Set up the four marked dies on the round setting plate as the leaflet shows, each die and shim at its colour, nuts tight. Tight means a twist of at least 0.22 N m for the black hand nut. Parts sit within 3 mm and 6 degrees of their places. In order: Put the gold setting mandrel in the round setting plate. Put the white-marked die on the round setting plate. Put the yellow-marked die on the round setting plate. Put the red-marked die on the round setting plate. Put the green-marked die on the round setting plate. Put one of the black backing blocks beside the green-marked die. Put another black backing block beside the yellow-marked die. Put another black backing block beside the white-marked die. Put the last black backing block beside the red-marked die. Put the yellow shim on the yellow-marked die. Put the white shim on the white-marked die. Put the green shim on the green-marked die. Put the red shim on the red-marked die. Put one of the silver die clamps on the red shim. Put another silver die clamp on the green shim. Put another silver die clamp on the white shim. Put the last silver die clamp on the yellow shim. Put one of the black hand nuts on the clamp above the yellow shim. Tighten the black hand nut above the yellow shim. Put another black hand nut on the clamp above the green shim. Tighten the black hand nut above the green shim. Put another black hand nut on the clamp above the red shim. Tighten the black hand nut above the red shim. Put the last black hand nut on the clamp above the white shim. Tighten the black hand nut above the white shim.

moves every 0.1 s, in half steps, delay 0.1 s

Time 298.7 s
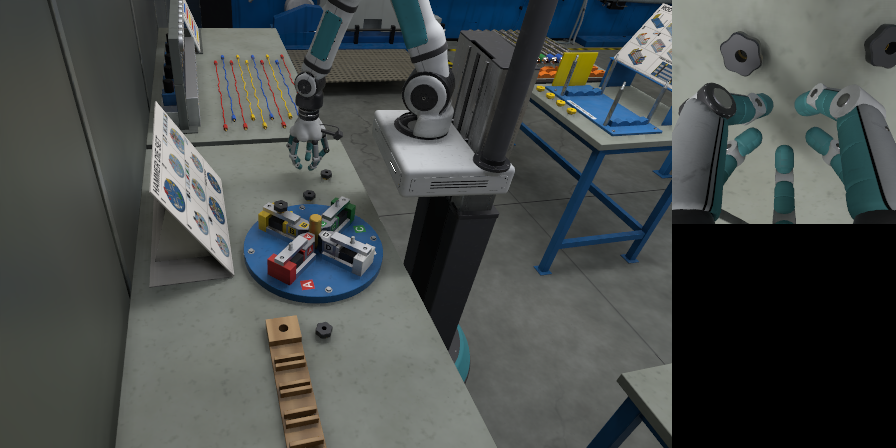C538 R492691568500600499402499480041t500472647i527491647m517522647r484523647l473491646e532536555

R502498501
B499500500
B490500500
B476500500
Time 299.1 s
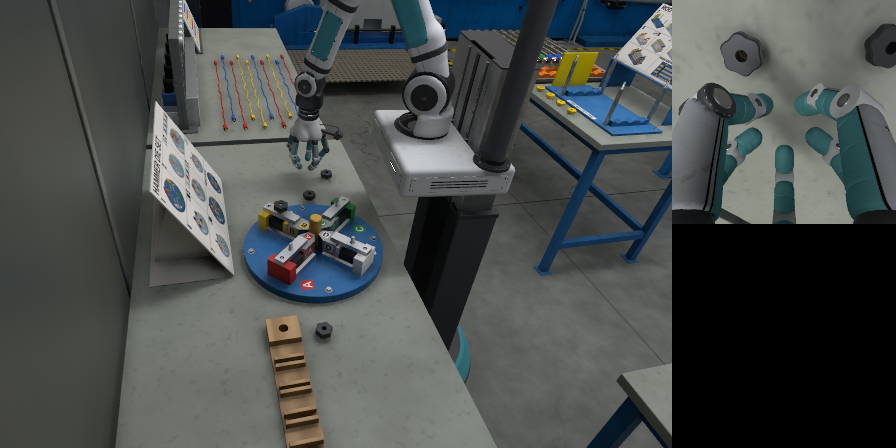C538 R492691568500600499402500480041t500472647i527491647m517522647r484523647l473491646e533535555

B463500501
B460500501
B467501500
B483501500
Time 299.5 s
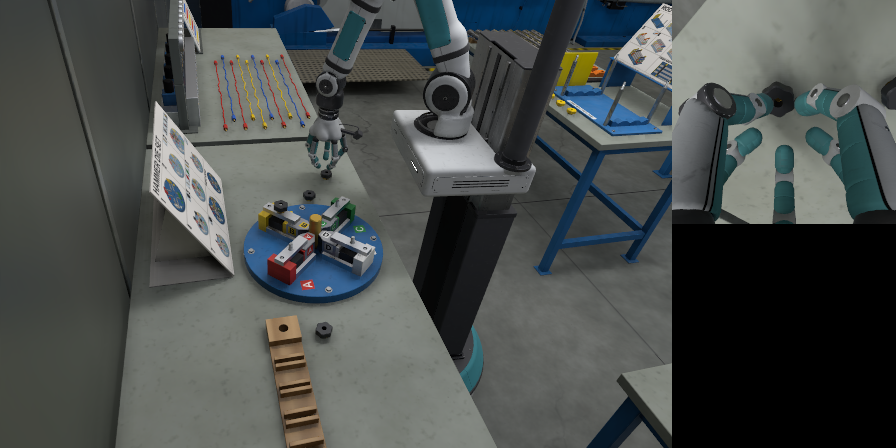C538 R510690571499600499402499480041t500472647i527491647m517522647r484523647l473491646e549535557

R491502500501500498500
R489502499
hold
hold
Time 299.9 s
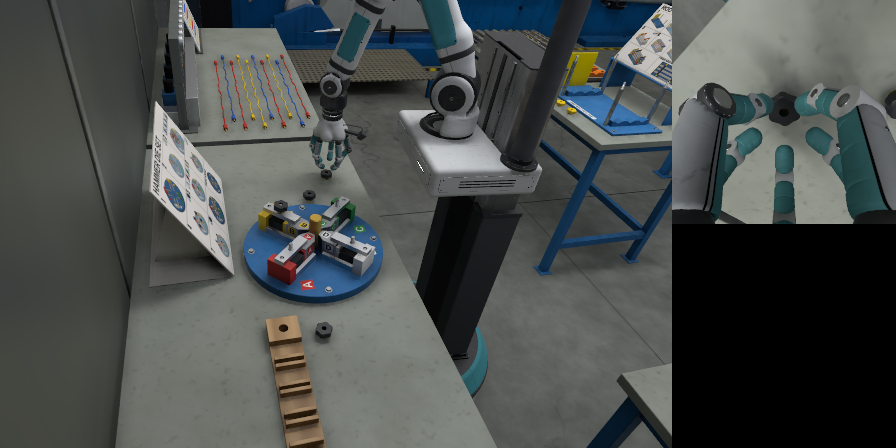C538 R509691571500600500402500480041t500472647i527491647m517522647r484523647l473491646e549535557

hold
hold
hold
hold
R496514503
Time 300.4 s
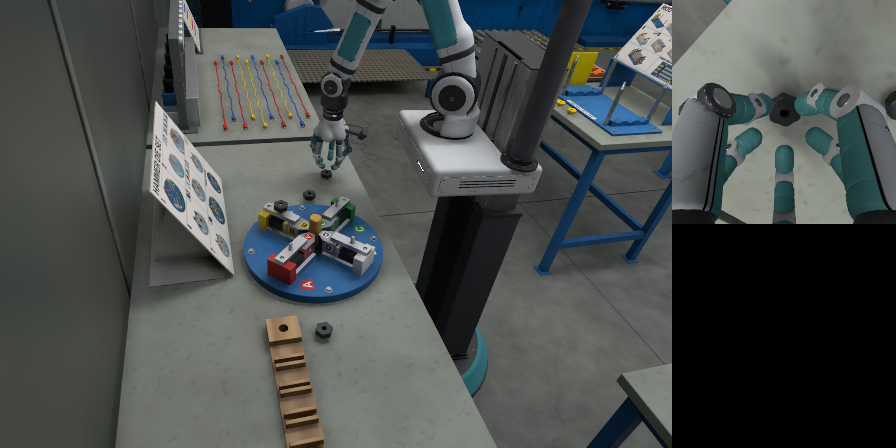C538 R509691571500600500402500480041t500472647i527491647m517522647r484523647l473491646e549535557

R494530503
R494538503
R497536501
R500530500
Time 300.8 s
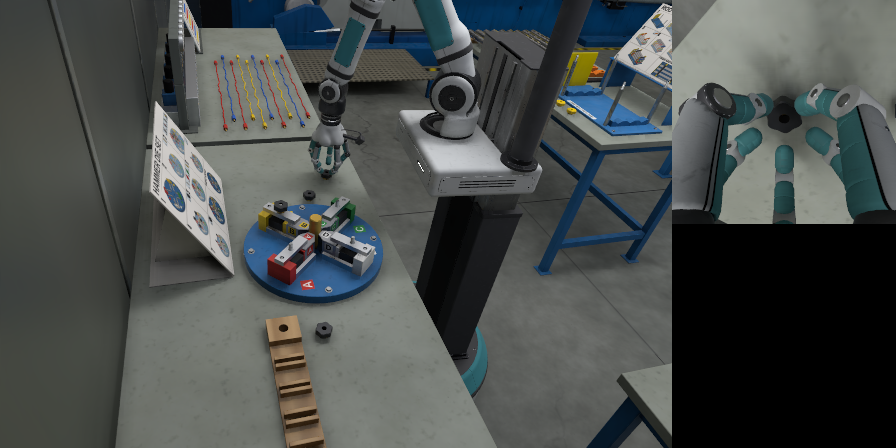C538 R508697571500600500402500480041t500472647i527491647m517522647r484523647l473491646e541540560

R502522501
R502512501
hold
hold
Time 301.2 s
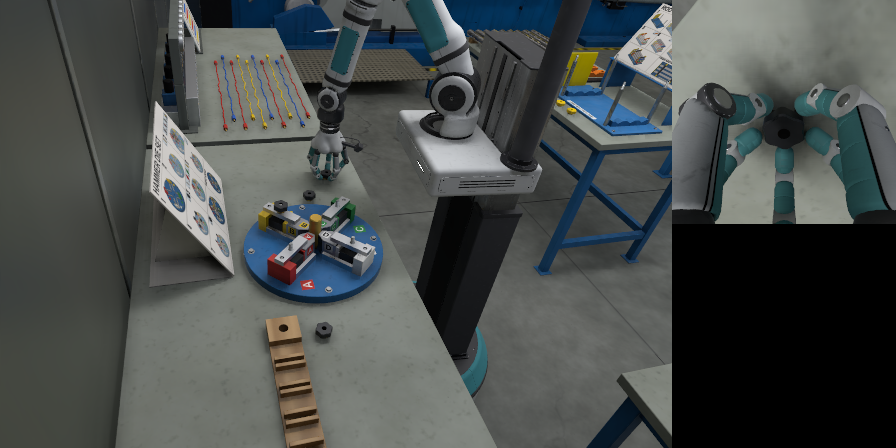C538 R508701571500600500402500480041t500472647i527491647m517522647r484523647l473491646e538542561

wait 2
Rt500502500i499501500m498499500r501498500l501500500
Rt500505500i495502500m497496500r503495500l504501500
Rt500505500m497496500
Rt500506500i495501500m497496500r503495500l504502500
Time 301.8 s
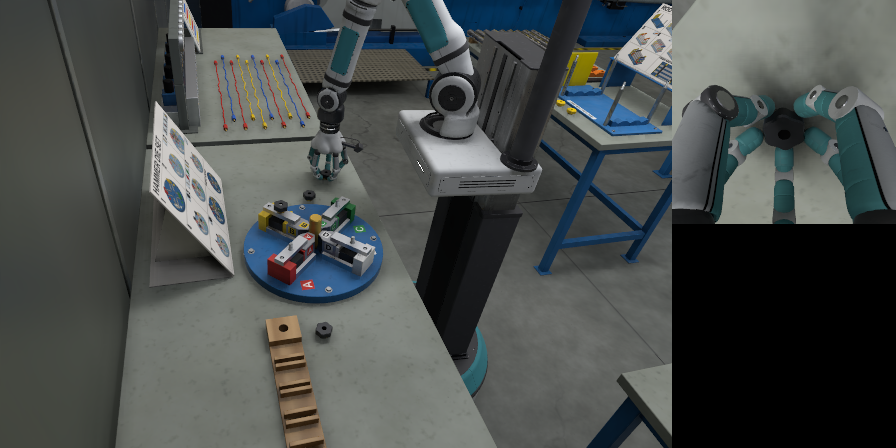C538 R508701571500600500402500480035t500475647i524492647m515521647r485521647l475492647e538542561

Rt500500499i499500500m500500499r500499499l505502500
Rt500504498i496501498m497496498r503495498l503501499
Rt500509496i489504495m492490494r508489494l510503495
Rt500514494i483506491m488484491r512484490l516505491
R503496499t500515493i481506490m488483490r513483489l517505490
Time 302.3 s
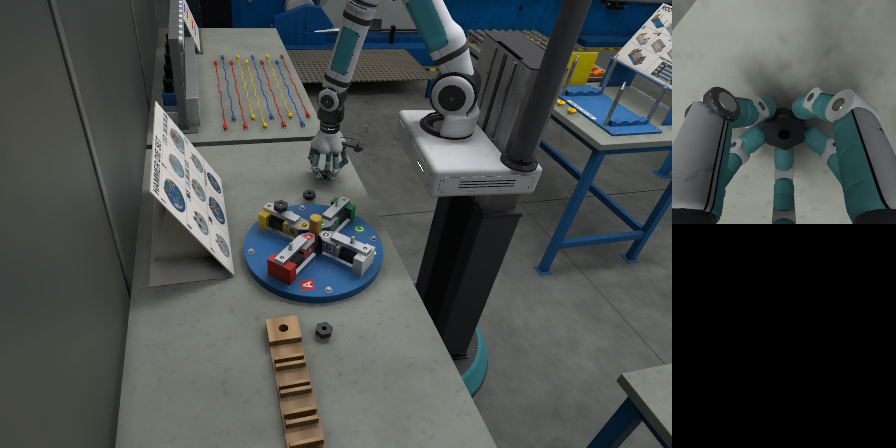C538 R508701571500600500402500480033t500476647i523493647m514520647r486520647l477493647e538542561

R503480495500492500500
R503462486500480500500m488484490l516505491
R504458463500452500500r512484490
R505464444500424500500
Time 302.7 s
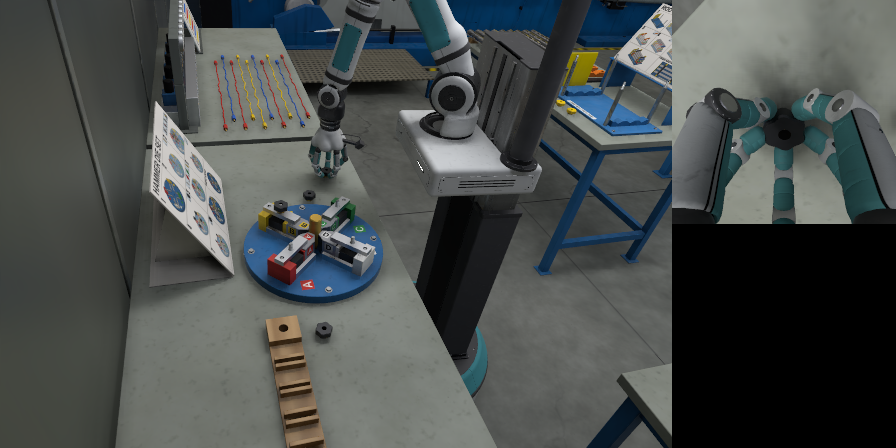C538 R508696569500600500405500469032t500476647i523493646m514519647r486519647l478493646e544538557

R508468431500408500500
R507466429500402500500
R508466427500402500500
R508466427498402499500
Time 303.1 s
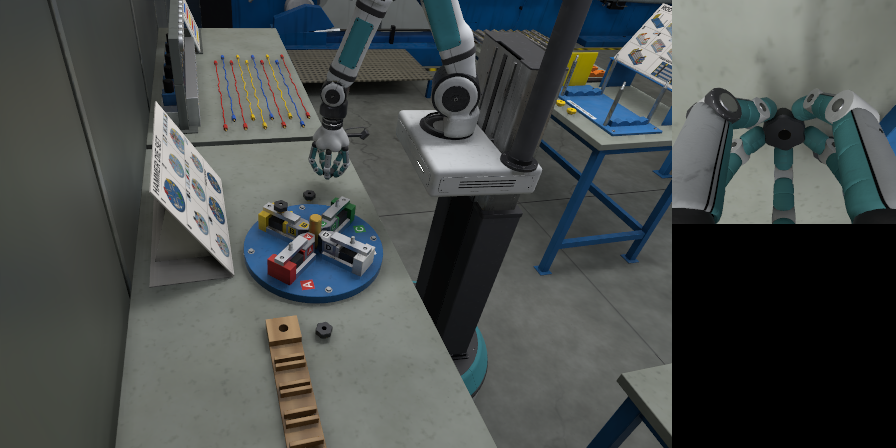C538 R509689554500600501447501415032t500476647i523493646m514519647r486519647l478493646e552533547

R508466427498400499500
R507466429498400499500i481505490r513485490
R509466430498400499500
R508466427498400499500
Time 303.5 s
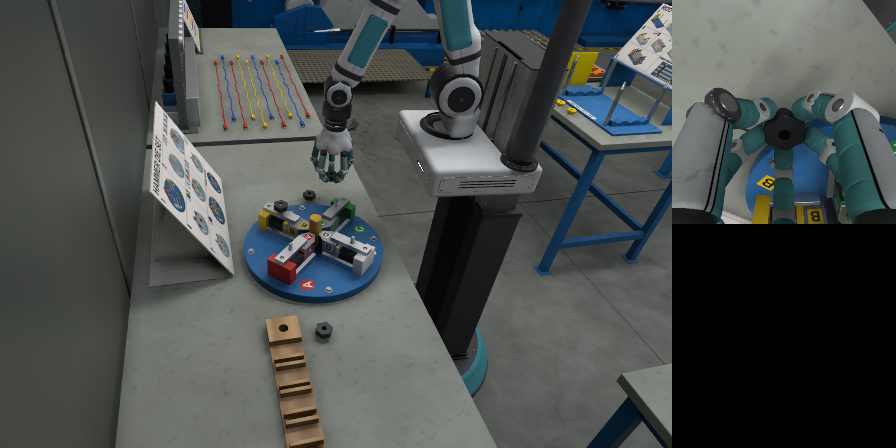C538 R511682538500600501520501402032t500476647i523493646m514519647r486519647l478493646e562530541

R508466427498400499500
R507466429498402499500
R507466429496402498500
R507466429496402498500
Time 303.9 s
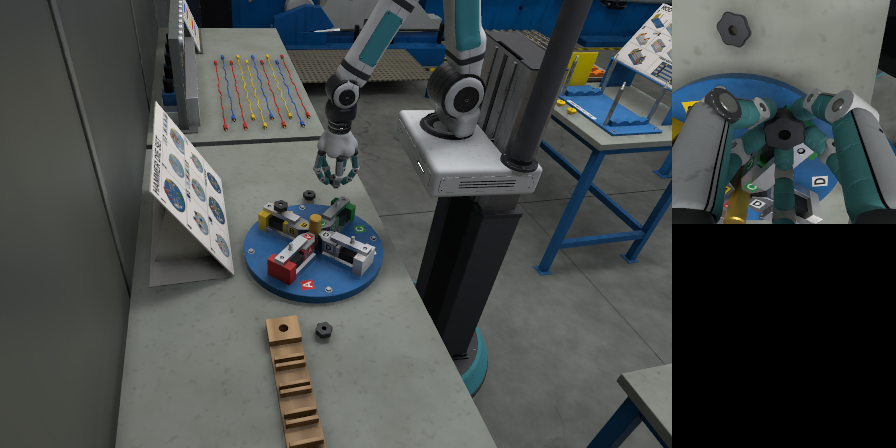C538 R513675522500600501582501442032t500476647i523493646m514519647r486519647l478493646e569528539

R505468432497406501500
R505476441498418499500
R503500461498444499500
R502522480498470499500
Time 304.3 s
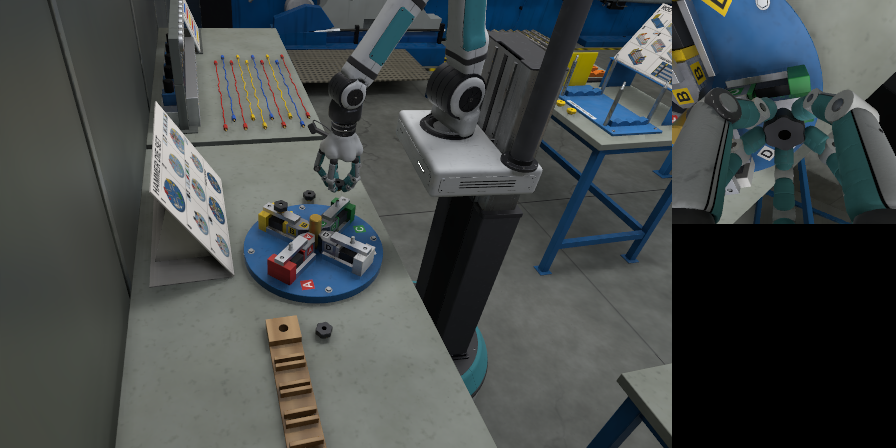C538 R514669507500600501600500504032t500476647i523493646m514519647r486519647l478493646e571528537

R500520496498488499500
hold
R501498503
hold
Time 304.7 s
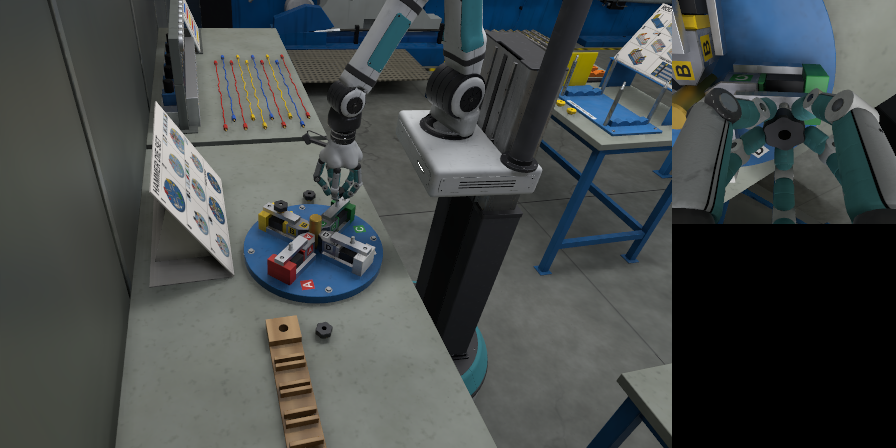C538 R514673506500600500599500513032t500476647i523493646m514519647r486519647l478493646e569529535

hold
R502502501
R504508500
R505510498
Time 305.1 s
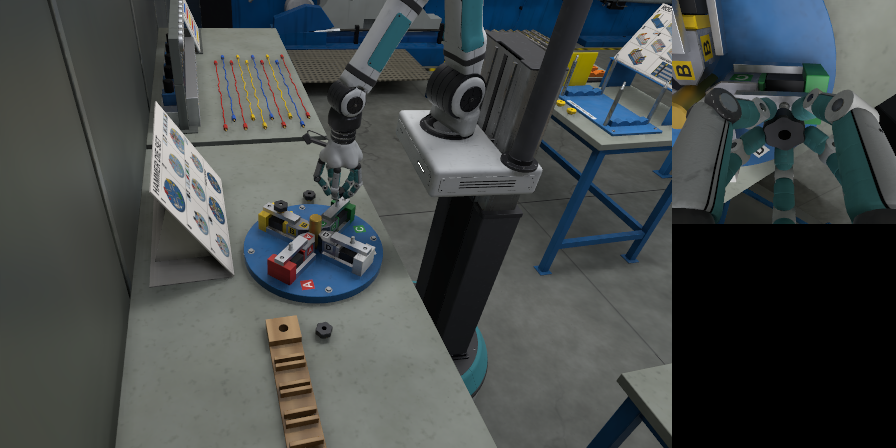C538 R515673505500600500599500513032t500476647i523493646m514519647r486519647l478493646e568529535

R505508498499498502500
R505508498
R504508500
R504510502r514486490l515505492
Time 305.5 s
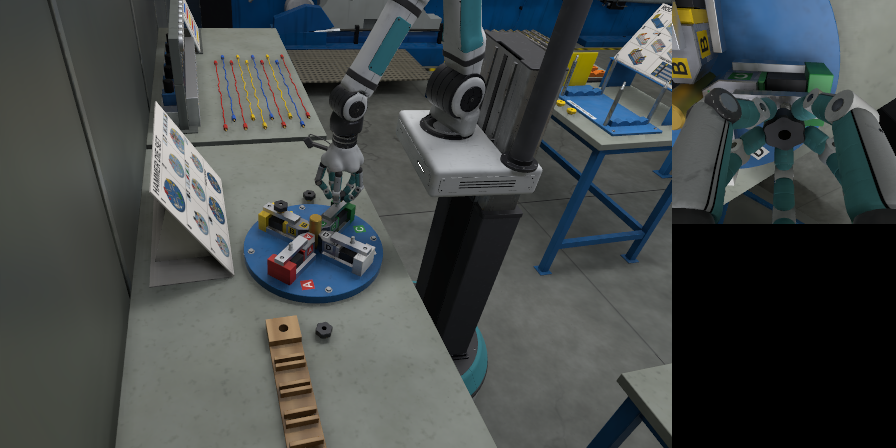C538 R516675505500600500599500514032t500476647i523493646m514519647r486519647l478493646e567529534

R501510503
R501498503
hold
hold
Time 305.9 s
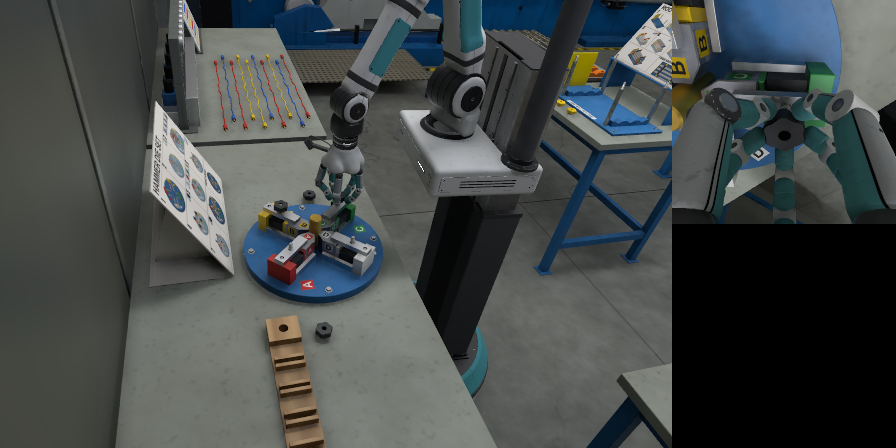C538 R516675505499600500599501514032t500476647i523493646m515519647r486520647l478493646e567529534

hold
hold
hold
R501494503
R501492503
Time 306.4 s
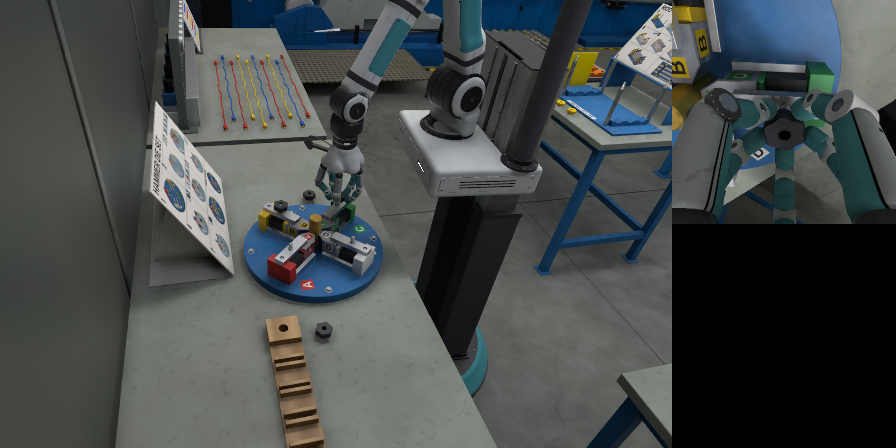C538 R516675505500600500599500514032t500476647i523493646m515519647r487520647l478493646e567529534

R501492503m487485490r513485490l516503492
hold
hold
hold
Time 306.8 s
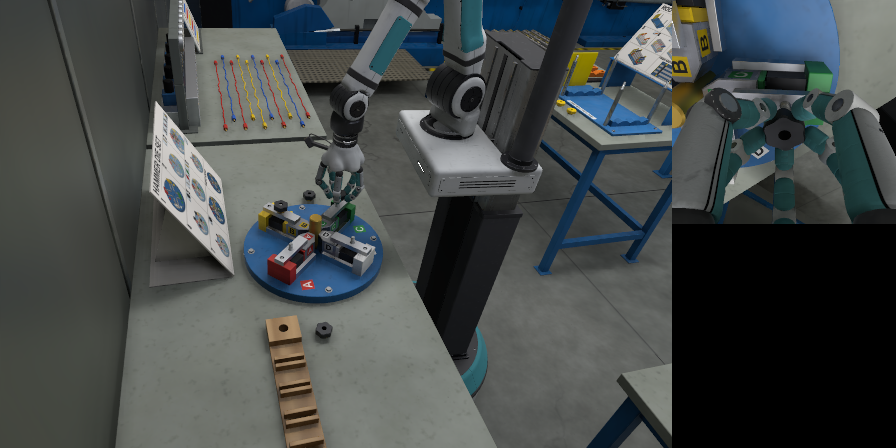C538 R516674505499600500599501514032t500476647i523493646m514519647r486519647l478493646e568529534

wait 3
R501500503
R498500504
R497502505498498499500
R500506504
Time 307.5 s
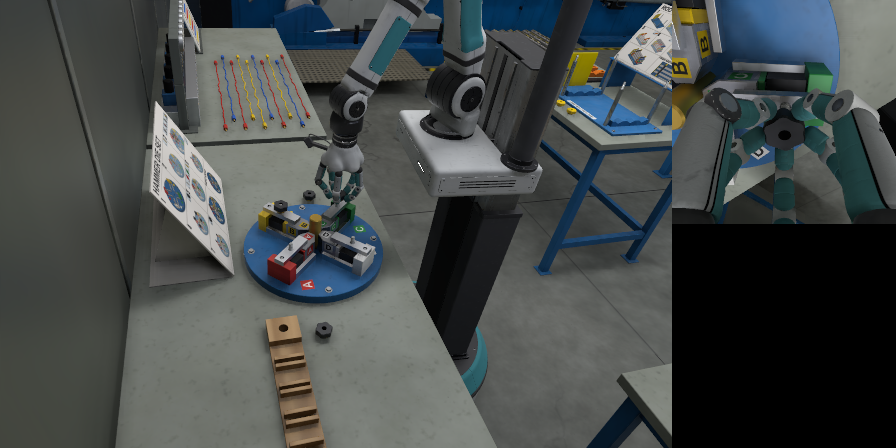C538 R515675505500600500599500514032t500476647i523493646m514519647r486519647l478493646e567529534

R501510503500500500500
R501510503
R501510503
R501510503
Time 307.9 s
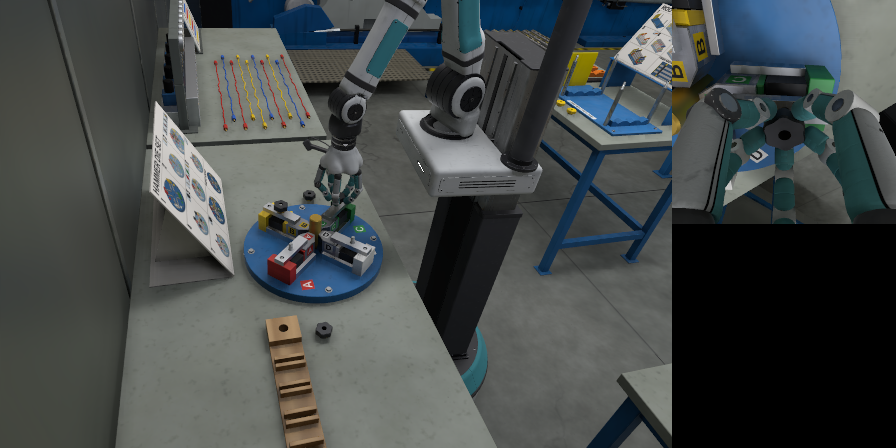C538 R515677505500600500599500514032t500476647i523493646m514519647r486519647l478493646e565530533

R502510501
R502510501
R501510503
R502498501
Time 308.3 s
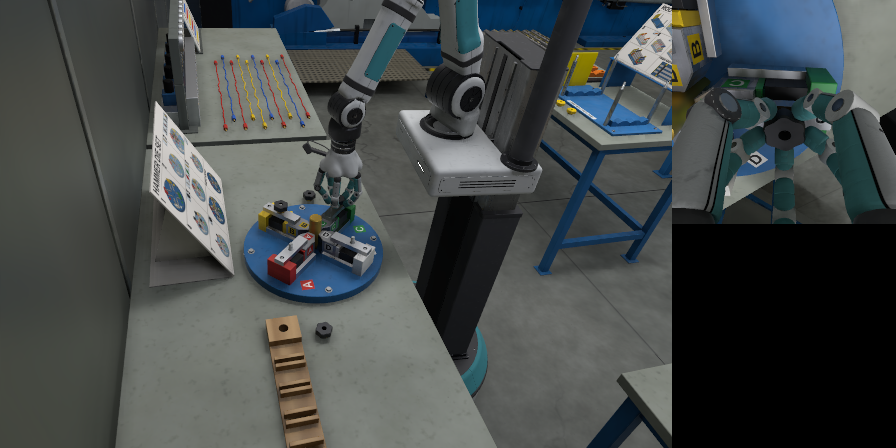C538 R515679505500600500599500514032t500476647i523493646m514519647r486519647l478492646e563530532

hold
Rt501514493l515505492
hold
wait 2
R502500501500544500500
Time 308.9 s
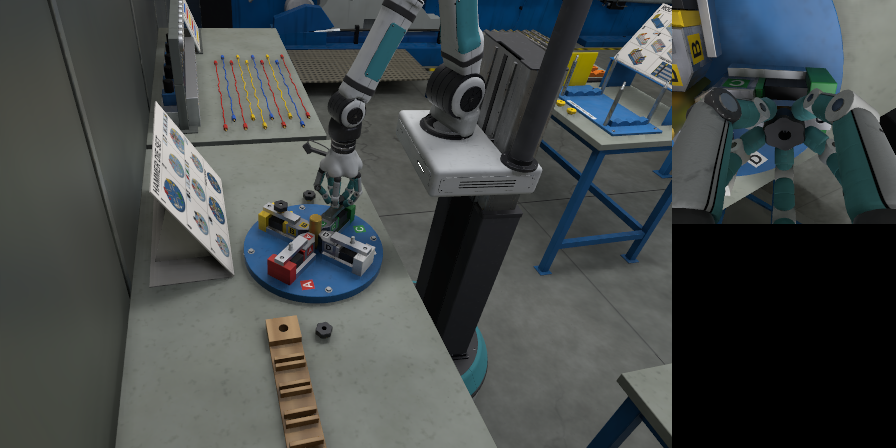C538 R515679505500600500599500514032t500476647i523493646m514519647r486519647l478493646e563530532

R502500501500586500500
R502500501500602500500
R502500501498604499500
R502500501498604499500
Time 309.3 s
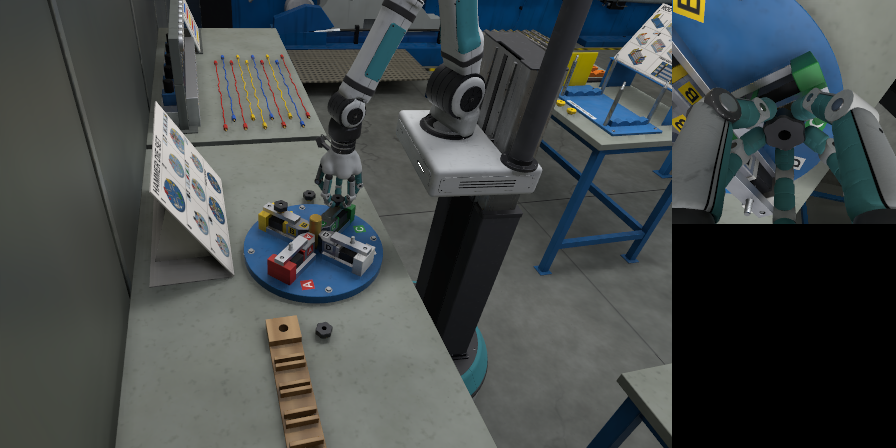C538 R515679505500600500585500448032t500476647i523492646m515519647r487519647l478493646e563530532

R502500501500606500500
R502500501500606500500
R502500501500604500500
R502500501500604500500
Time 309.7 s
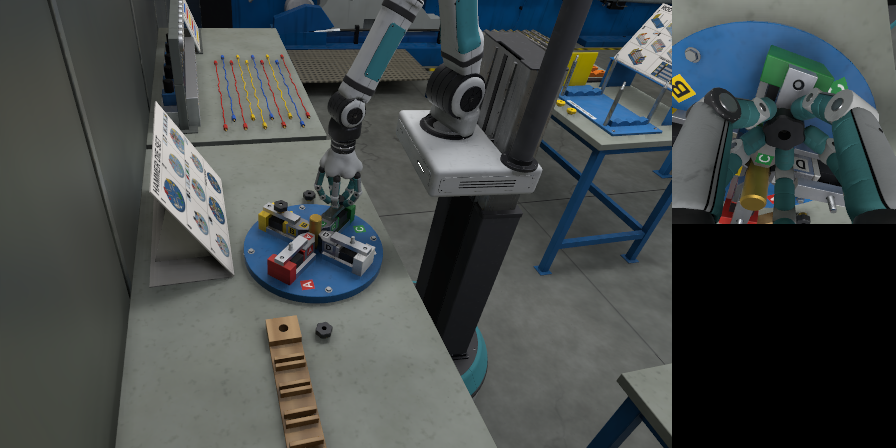C538 R515679505500600500524500403032t500476647i523492646m515519647r487519647l478493646e563530532

R502500501500604500500
R502500501498606499500t501514493i482507490l516503492
R502500501498606499500
R502500501500604500500
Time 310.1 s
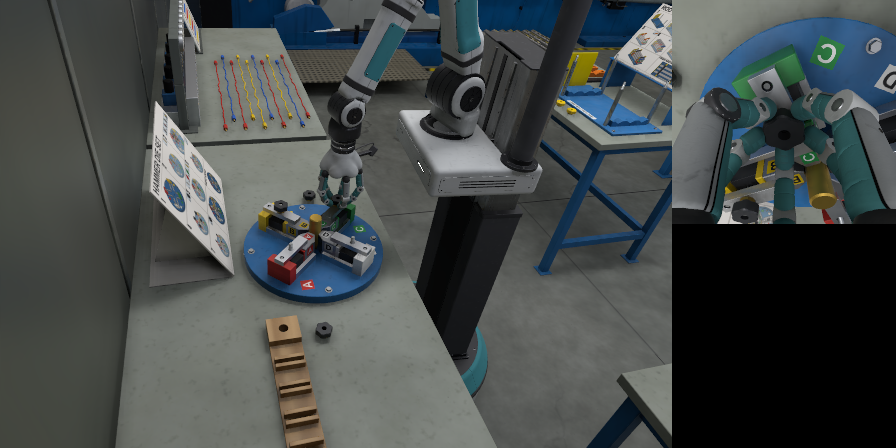C538 R515679505500600500449500414032t500476647i523493646m515519646r486519647l478493646e563530532

R503500499500604500500
R502500501500604500500
R502500501500604500500
R502500501500604500500
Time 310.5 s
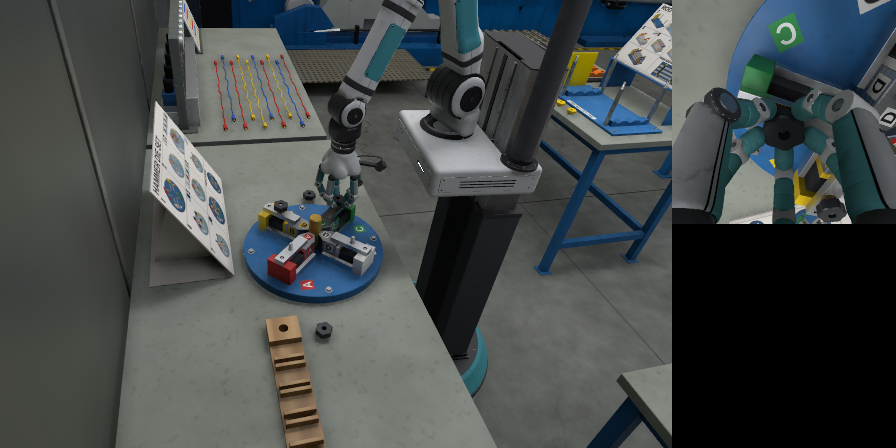C538 R515679505500600500403500475032t500476647i523493646m514519646r486519647l478492646e563531532

R502500501498604499500
R502500501498604499500
R502500501500604500500
R502500501500604500500
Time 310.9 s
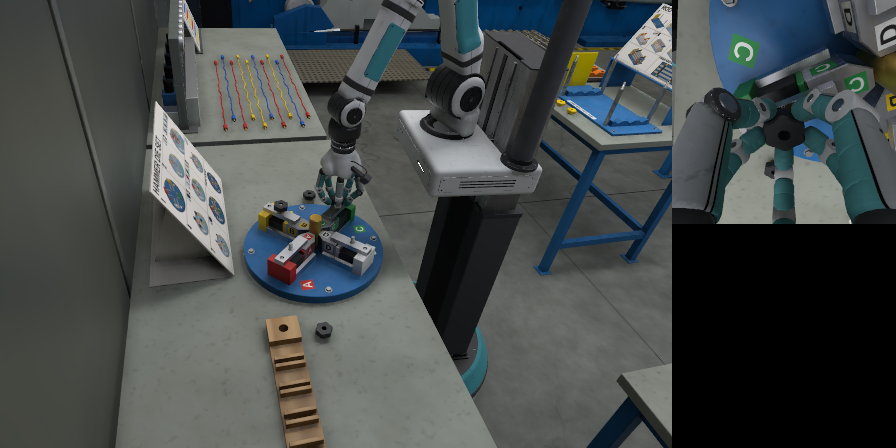C538 R515679505500600500413500550032t500476647i523493646m514519646r486519647l478493646e563531532

R502500501500604500500
R502500501500604500500
R502500501500602500500
R502500501500602500500
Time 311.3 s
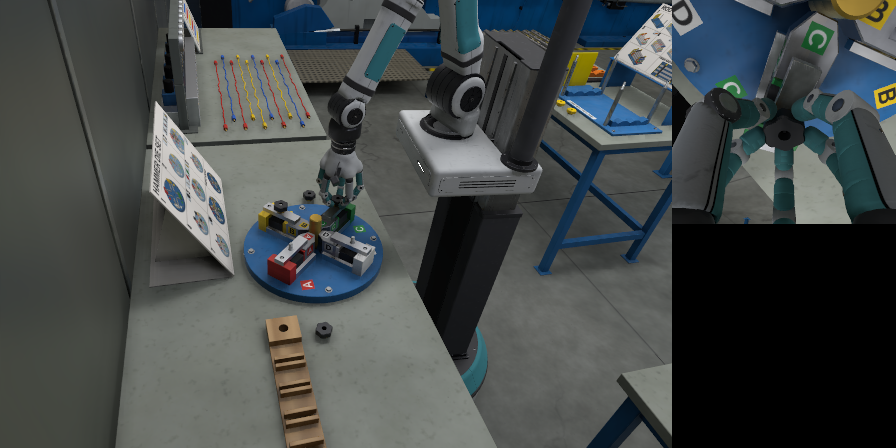C538 R515679505500600500473500596032t500476647i523493646m514519646r486519647l478493646e563531532

R502500501500604500500
R501500503500604500500
R501500503500604500500
R504500502500604500500
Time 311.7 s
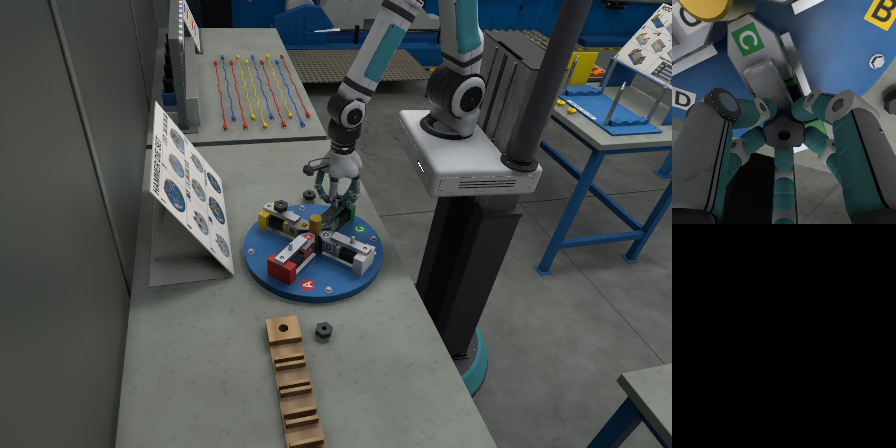C538 R515679505500600500549500587032t500476647i523493646m514519646r486519647l478493646e563531532

R504500502500576500500
R503500504500534500500
hold
hold
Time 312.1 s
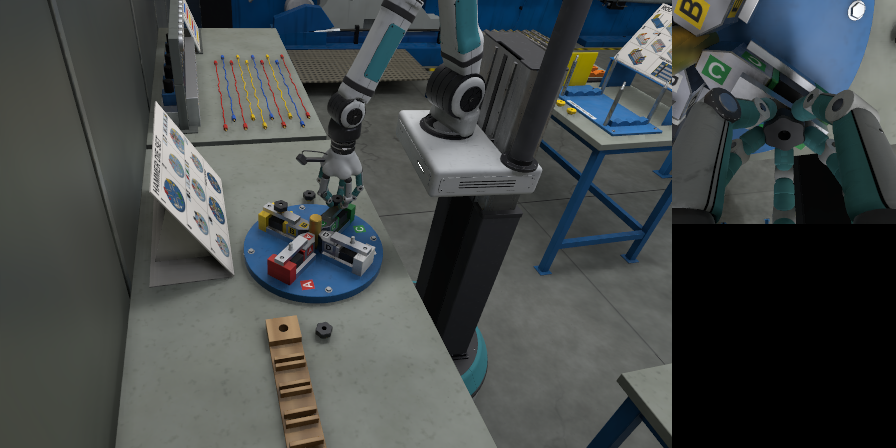C538 R515679505500600500576500565032t500476647i523493646m514519646r486519647l478492646e563531532

Rt501510496i487504494m491489494r510489494l511503495
Rt500503499i496501499m497497499r503497499l503501499
Rt500499500i501500500m500501500r500501500l499500500
R502502501500494500500
R502502501500456500500t500500499m500501499r500501499
R501500503498418499500t500500499i500500499m500501500r500501500l499500500
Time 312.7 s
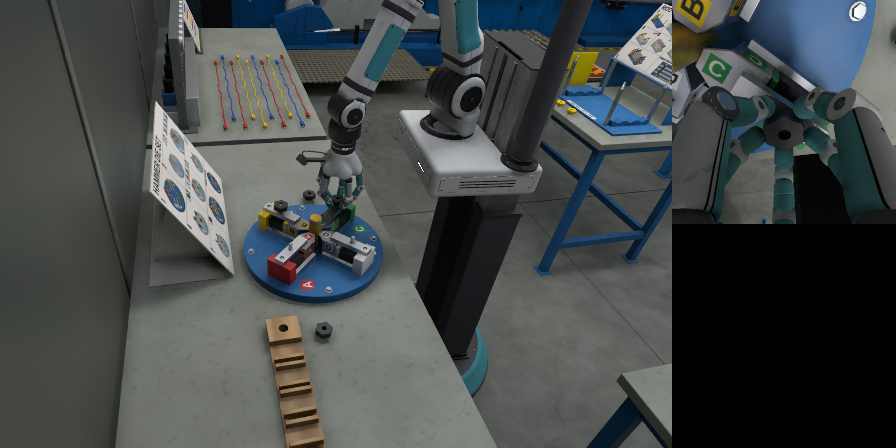C538 R515679505500600500566500575036t500474647i525493647m515521647r485521647l476492646e563531532

R501498503498400499500t500497500i502498500m502502500r498503500l497499500
R501498503499396502500t500496500i503498500m503503500l496499500
R502498501499396502500i503499500l498499500
R502498501500396500500i501500500m501501500l499500500
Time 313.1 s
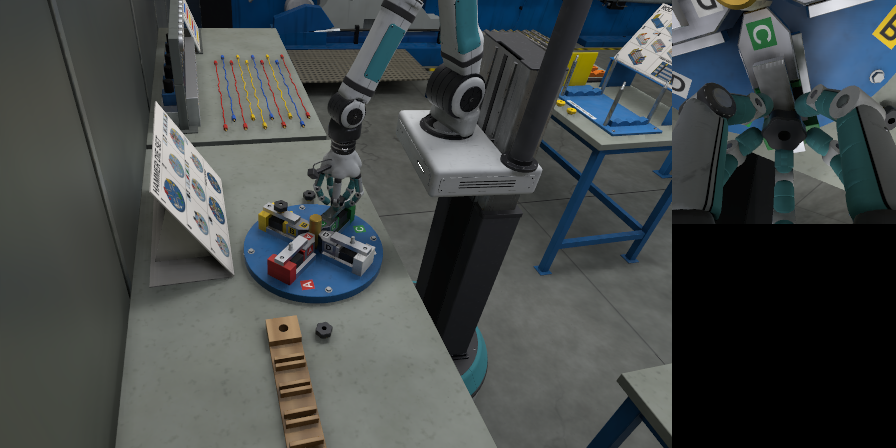C538 R515679505500600500496500600042t500471647i528491647m517524647r483523647l473491646e563531532

R501498503500396500500
R501500503498396499500l499500500
R501500503498396499500i500499500
R501498503500396500500
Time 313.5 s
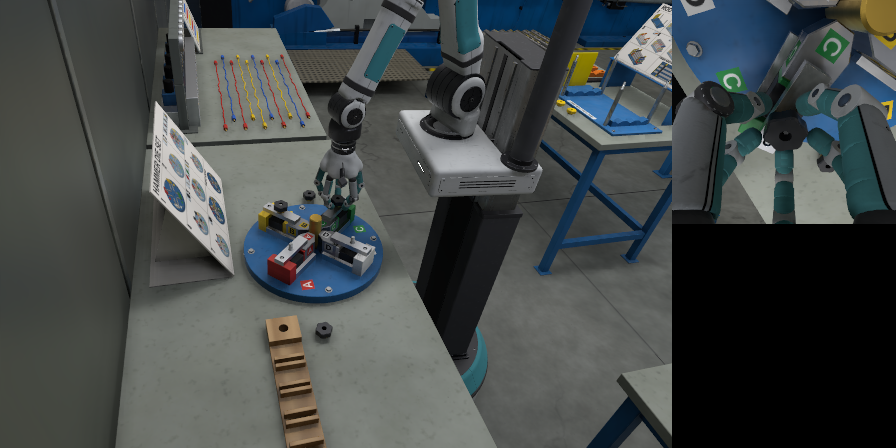C538 R515680505500600500426501568043t500470647i528491647m517524647r483524647l472491646e562531532

R501498503499398502500
R502498501500398500500
R501498503500396500500
R499498502500396500500
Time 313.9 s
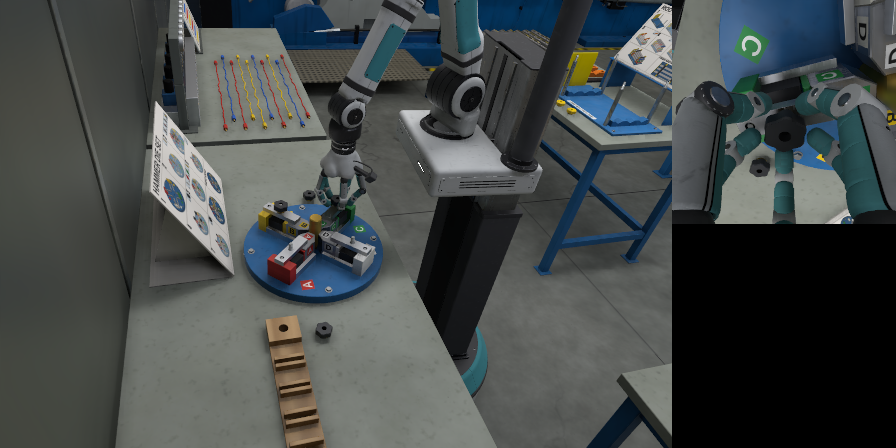C538 R515679505500600500400500496043t500470647i528491647m517524647r483524647l472491646e563531532

R501500503500396500500
R502500501500396500500
R502498501498396499500
R501498503498396499500
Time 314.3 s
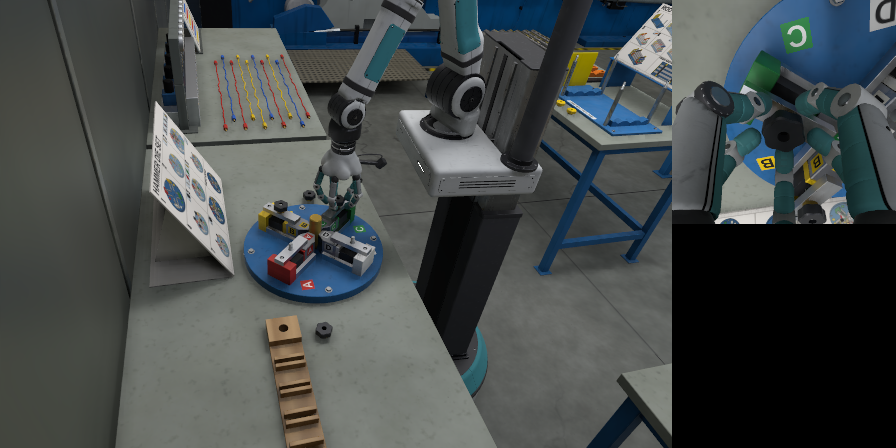C538 R515679505500600500432500427043t500470647i528491647m517524647r483524647l472491646e563531532

R501498503499398502500
R501498503499398502500
R501498503500396500500
R501498503500396500500
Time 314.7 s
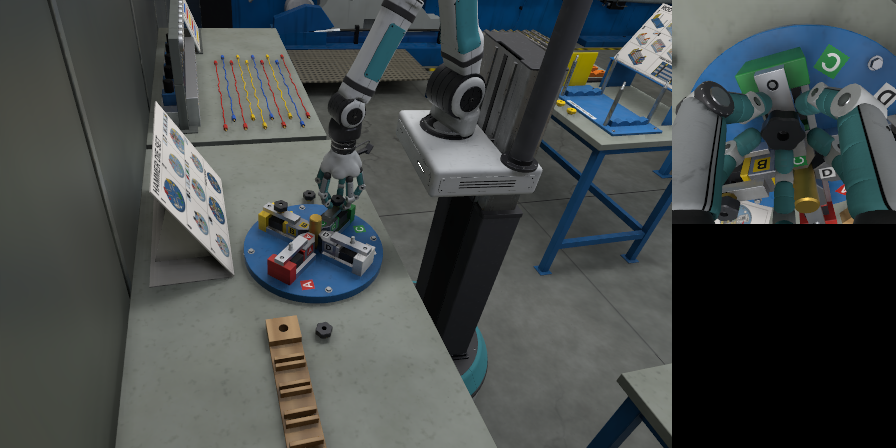C538 R515679505500600500503500400043t500470647i528491647m517524647r483524647l472491646e563531532

R502500501500396500500
R502500501500396500500
R501498503499396502500
R501498503499396502500
